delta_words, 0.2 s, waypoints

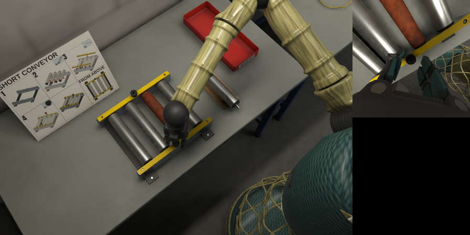R -8 1237 465, 0 100 -1, 97 0 -23, 44. Base. Camera 1371, -1 91 41, 100 1 0

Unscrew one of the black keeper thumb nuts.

R left 3 down 19 near 1 tipaway 0 B500500500
